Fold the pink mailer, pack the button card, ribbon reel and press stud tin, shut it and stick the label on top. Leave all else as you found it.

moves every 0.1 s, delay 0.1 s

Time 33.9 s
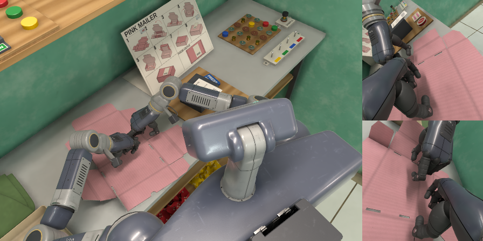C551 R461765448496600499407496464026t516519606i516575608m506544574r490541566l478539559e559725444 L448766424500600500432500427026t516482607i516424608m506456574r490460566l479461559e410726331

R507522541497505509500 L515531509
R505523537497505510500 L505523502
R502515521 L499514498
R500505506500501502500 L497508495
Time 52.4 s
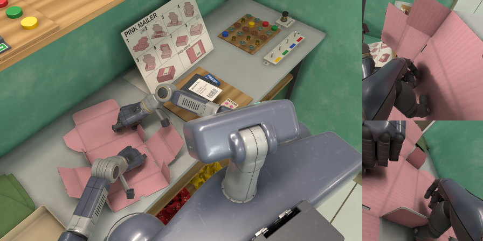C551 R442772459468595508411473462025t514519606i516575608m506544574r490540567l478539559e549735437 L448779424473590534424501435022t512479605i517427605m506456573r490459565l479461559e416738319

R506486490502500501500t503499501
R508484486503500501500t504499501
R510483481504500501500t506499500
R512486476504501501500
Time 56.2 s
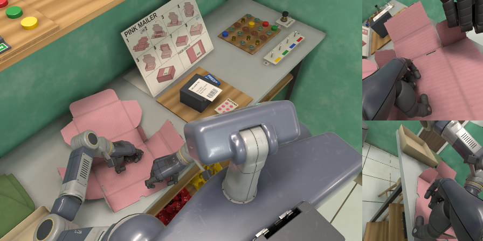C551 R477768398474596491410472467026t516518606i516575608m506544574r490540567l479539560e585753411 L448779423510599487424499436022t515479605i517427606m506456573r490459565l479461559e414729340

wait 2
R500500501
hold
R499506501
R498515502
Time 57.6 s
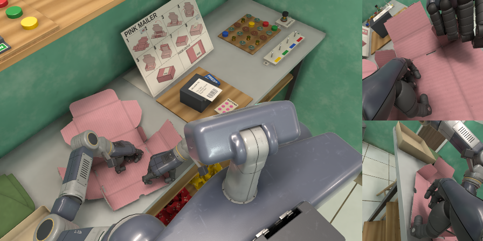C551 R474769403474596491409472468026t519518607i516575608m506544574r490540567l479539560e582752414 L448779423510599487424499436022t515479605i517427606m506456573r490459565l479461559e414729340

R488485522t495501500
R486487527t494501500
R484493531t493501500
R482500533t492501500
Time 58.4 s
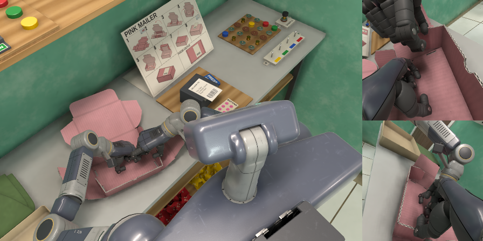C551 R465758419475596491409473468025t513520606i516575608m506544574r490540567l479539560e572743429 L448779423510599487424499436022t515479605i517427606m506456573r490459565l479461559e414729340

R503477495t504499500
R501490497t505499500
hold
R500500501
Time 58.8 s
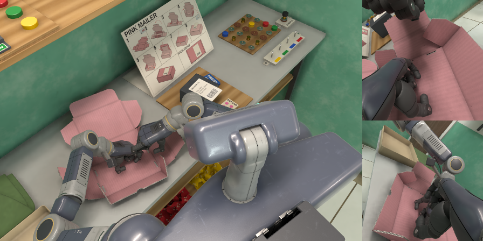C551 R466749417474596491409473468026t515519606i516575608m506544574r490540567l479539560e571739433 L448779423510599487424499436022t515479605i517427606m506456573r490459565l479461559e414729340

R500500501
Rt500500501i500501502
Rt501496508i500507510m499501511
Rt502487516i501519517m499510532
Rt499476516i505525514m499539547
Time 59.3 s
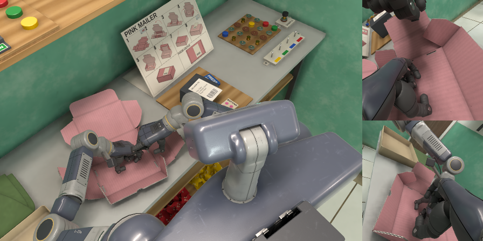C551 R466749417474596491410472467028t516518608i516578611m506543577r490540567l479539560e571739433 L448779423510599487424499436022t515479605i517427606m506456573r490459565l479461559e414729340

Rt498475509i507520506m501559538
Rt500483502i505507501m501552518
Rt499493499i503503499
Rt499497499m501510499
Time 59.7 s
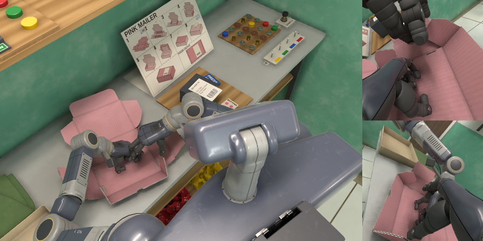C551 R466749417474596491410472467094t516491624i522604625m506597626r490540567l479539560e571739433 L448779423510599487424499436022t515479605i517427606m506456573r490459565l479461559e414729340

hold
R501501499500504499500t499509501i501490501m500491500 L503510496
R502501496500511498500t500516501i500485501m500488500 L503497496
R503500494500516498500t500515501i500486501m500488500 L497489494501499500500
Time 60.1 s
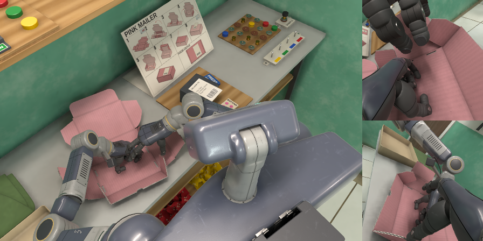C551 R466749417474596491409473470096t515490624i524603625m507604625r490540567l479539560e572740433 L448779423510599487424499436022t515479605i517427606m506456573r490459565l479461559e414729340

R505498492500517498500t500504500i500496500m500490500 L485486492505497502500e491495484
R505498491500517498500t500503500i500497500m500495500 L478489489506496504500t501501500m500500501r500500501l500500501
R504499491500517498500i500501500m499500500 L476492489506496505500
R503500492499517498500t500509500i500498500m500499500r500501499l500500499 L477497491506497505500t500501500
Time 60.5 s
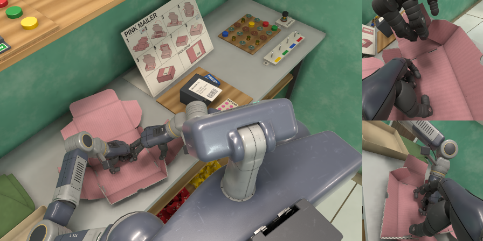C551 R468749415476597497403476494072t515502625i524590626m506590625r490540567l479539560e572743430 L443775421507599492426499433025t516481606i516425608m506456574r490459565l479461559e411728333

R503501494499517498500t500501500m500498500 L479504493505497504500
R504501494500518498500t500505500i500497500m500496500 L486509495504498503500
R504500493500518497500t500497500i500499500m500499500e483502499 L494513497
R503500492500517497500l500500501e480500501 L498515498
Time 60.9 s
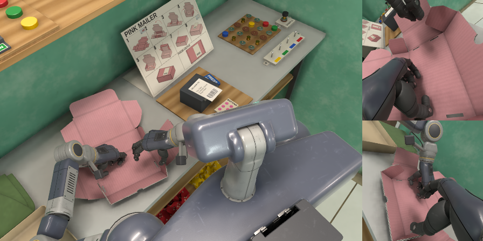C551 R469749412479598502404479520066t515508625i524588626m506588625r490541566l479539559e568746427 L434776418501600500429500430026t516482606i516425608m506456574r490459566l478461560e410730325

R503500493500517498500e478502500 L498515497
R503501493500517498500e477502499 L497512496
R502502494499517498500e475500499 L497512496i500500501
R501503494499517497500 L498512497
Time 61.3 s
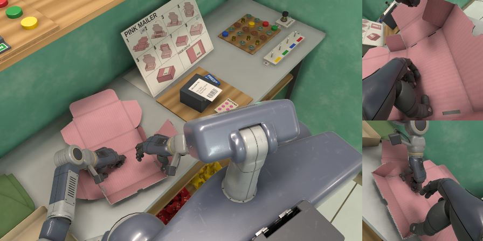C551 R471748409483598507412482545067t515506625i524588626m506588625r490541566l478539560e558747427 L433779417500600501429501430025t516480606i516424607m506456574r490459566l478461560e411731324

R500504493500517497500
R497509489500516498500 L498512497499500500500i500501502
R492518486500513498500 Lt501502502
R492519488500508499500 Lt501503502
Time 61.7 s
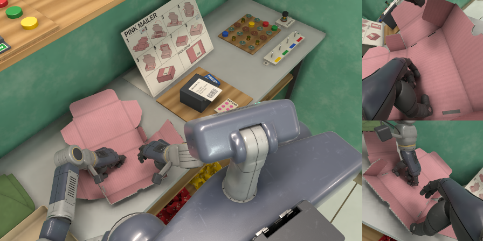C551 R471751405489599509427485566067t515505625i524588626m506588625r490541566l478539560e547747425 L433779417500600501429501429025t516480606i516424606m506456574r490459566l478461560e411731324

R496510494 Li500502503
hold
Lt501504502
hold
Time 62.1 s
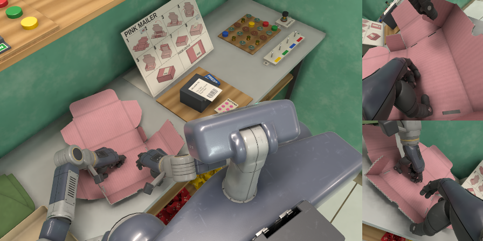C551 R469756402490599510431486571067t515505625i524588626m506588625r490541566l478539560e544749422 L433779417500600501429501429025t516480606i516424607m506456574r490459566l478461560e411731324

hold
hold
R498499498
Lt501504502
hold
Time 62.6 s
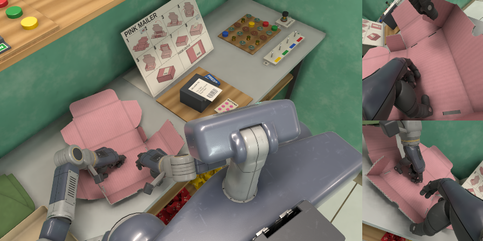C551 R469756402490599510431486571067t515505625i524588626m506588625r490541566l478539560e543749422 L433779417500600501429501429025t516481606i516425607m506456574r490459566l478461560e411731324

hold
R499524502e516507496
R497544505500500499500e528512492 Lt501505502
R494534510497500497500e518507495
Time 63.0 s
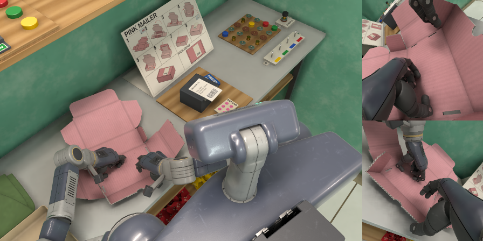C551 R469763403491599510431486571067t515505625i524588626m506588625r490541566l478539560e546750422 L433779417500600501429501429025t516481606i516425607m506456574r490459566l478461560e411731324

R491515515494500495500e502498502 Li499501503
R490504516493500493500
R491498513492500493500
R491496512492500493500t500501500
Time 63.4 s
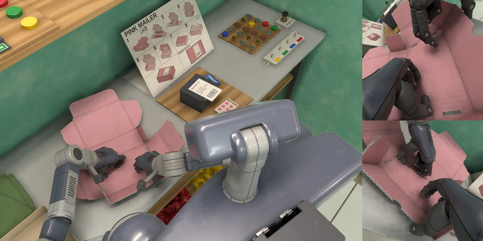C551 R466769408499600501430498572069t515503624i524588626m506588625r490541566l478539560e549750422 L433779418500600501429501430025t516481607i516425608m506456574r490459566l478461560e411731324

R491496513492500492500
R492497512492500492500t500506500 Lt501505501
R493499511492501492500
R494500510493501492500t499509501
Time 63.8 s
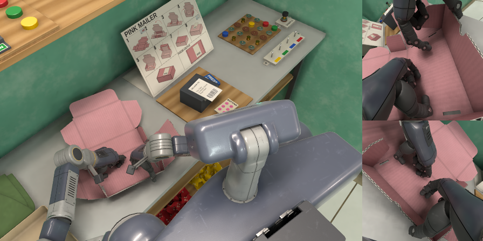C551 R463767413511599488431516571072t515501624i524588626m506588625r490541566l478539560e542746425 L433779418501600502429501430025t516481607i516425608m506456574r490459566l478461560e411731324

R494501509492500492500 Li499500502
R493504509490500491500t499509501
R494508509489500490500t500509501
R496509506493500493500t500510501 Lt502506501
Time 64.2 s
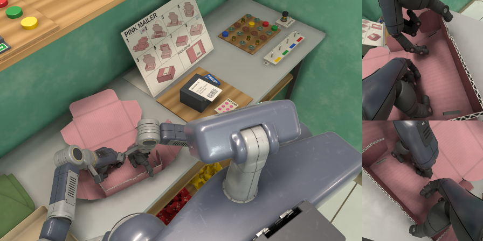C551 R461768416524594475435535567071t515502624i524588626m506588625r490541566l478539560e537742427 L433779418501600502429501430025t516481607i516425608m506456574r490459566l478461560e411731324

R498509504
R501513501t500512501
R504515499t500512500e509506498 L498509497t503506501
R505514499t500507500i500501500m500499500 L499490498498501501500
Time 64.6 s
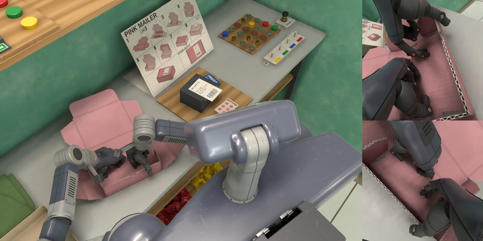C551 R461770417527592471436539566068t515503624i524586625m506588625r490541566l478539560e535741427 L433778417500600502429501430025t516481607i516425608m506456574r490459566l478461560e411731324

R504514499t500506500i500498500m500498500r500500499l501500499 L499467499498503500500t503506500i499500501e490482505
Rm500498500r500500497l501500497 L494452502500507499500t501501499i500500499e487474509
Rt500505501i500501500 L485453501499510498500t500500499i500500498e489473513
Rt500504501m500501501r500500497 L470469499498513497500t498497499e494479516
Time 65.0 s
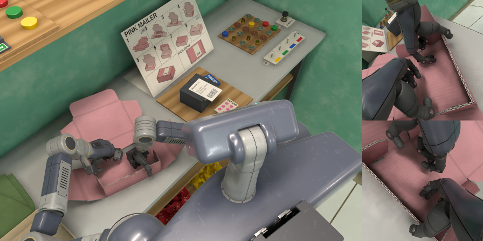C551 R460771417525593472435537567066t515503624i523584625m506585625r490541564l479539558e536742428 L430764417501600500424500435030t519486607i516425609m506456574r490459566l478461560e408724327

Rt500503501i500502501m500502501l500500498 L458487498498516496500t497497499i500500499e497480521
Rl500500499 L457499504499515495500
Rt500504501i500503501r500500501 L462504511499511497500t499498500
R506512497l500500501 L474505511499507499500
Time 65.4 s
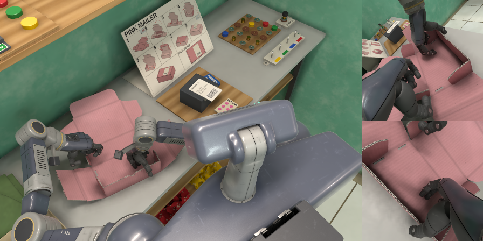C551 R460771417525593473435537567068t515500624i523583625m506585625r490541562l479539556e536742427 L413759418507600497412505453027t516482606i516425608m506456574r490459566l478461560e406715336

Rt500504500m500503500 L489503505
Rr500500501l500500502 L498501501500501500500
Rr500500501
hold
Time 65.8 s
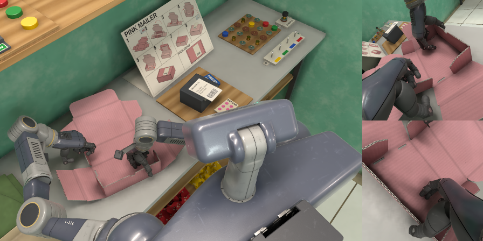C551 R460771417525593473435537567068t515501624i523584625m506585625r490540563l479539558e537742427 L408760420508600496410506457026t516482607i516425608m506456574r490459566l478461560e408712344

Rr500500501
L501503500
L501508500
L501511500
L501511500
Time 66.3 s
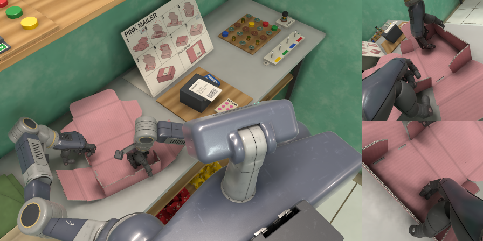C551 R460771417525593473435537567068t515502624i523584625m506585625r490540564l479539558e537742427 L408762420508600496410505457026t516482607i516425608m506456574r490459566l478461560e408713344

L502510499
L502509499
L503507496
L506503490
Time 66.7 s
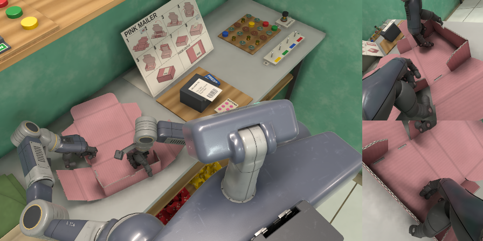C551 R460771417525593473435537567068t515502624i523584625m506585625r490540565l479539558e537742427 L409765419508600497410506457026t516482607i516425608m506457573r490459566l478461560e409715344

L509501486r500501501
L510499486e495504481
L510499486
L510501486
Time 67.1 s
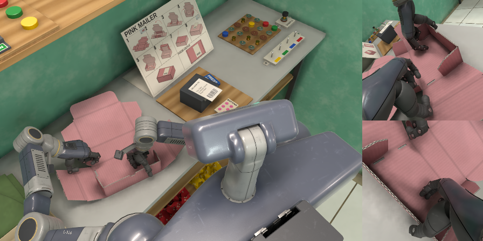C551 R460771417525593473435537567068t515502624i523584625m506585625r490540565l479539558e537742427 L412766413508600496410505457026t516481607i516425608m506456574r490460566l478461560e407718337

L509503486
L509504486
L509506487
L509507487
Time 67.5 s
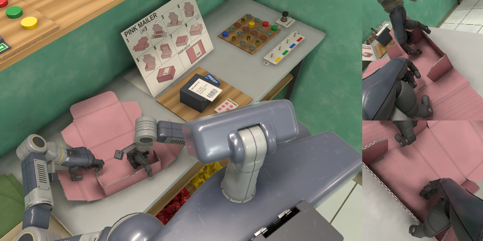C551 R460771417525593473435537567068t515502624i523584625m506585625r490540565l479539558e537742427 L416767407508600496410505457026t516481607i516425608m506456574r490460567l478461560e407721329

L508508488
L508509489
L506509492
L503507496
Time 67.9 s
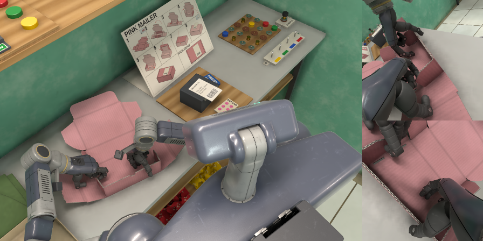C551 R460771417525593473435537567068t515502624i523584625m506585625r490540565l479539558e537742427 L419771402508600497410506457026t516481607i516425608m506456574r490460567l478461560e408726323

L502507498
hold
hold
Lm500500503
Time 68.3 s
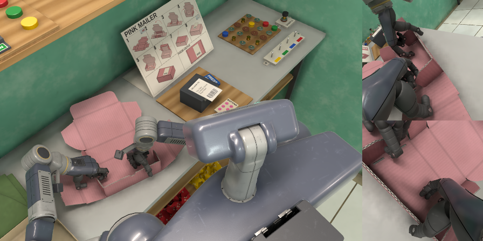C551 R460771417525593473435537567067t515502624i524584625m506585625r490540565l479539558e537742427 L420771402508600497410506457026t516481607i516425608m506456572r490460567l478461560e408726322

L501500498e498496500
L501491498e496492500
L499480504500499501500m500500502
L494470514503495501500
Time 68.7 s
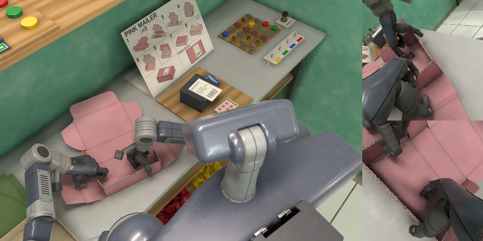C551 R460771417525593473435537567067t515502624i523584625m506585625r490540565l479539558e537742427 L420769402508600496410505457026t516481607i516425608m506456575r490460567l478461560e407725322

L491473522506492501500m500500499
L489484526508489501500
L489493528508487501500e500500503
L490496528509486501500e501502501
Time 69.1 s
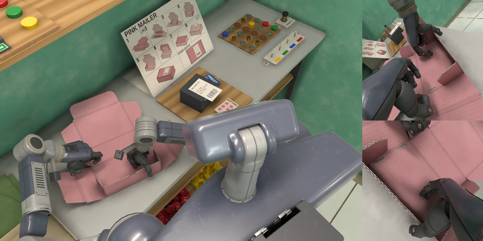C551 R460771417525593473435537567068t515502624i523584625m506586625r490540565l479539558e537742427 L415759412506600507417509445026t516481607i516425608m506456574r490460567l478461560e406722324

L490496527510486501500
L490496527510487502500
L492506524508488502500
L496523519506491501500
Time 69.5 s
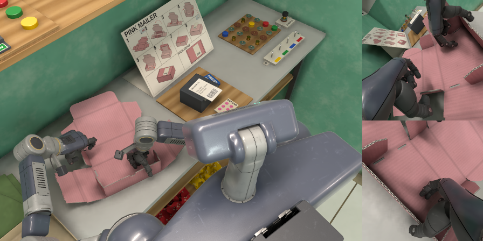C551 R460771417525593473435537567068t515502624i523584625m506586625r490540565l479539558e537742427 L410758424501598521429516431026t516481607i516425608m506456574r490460567l478461560e407724325

L504526515504495500500
L513513512e504506505
L519503511e501500505
L521500511
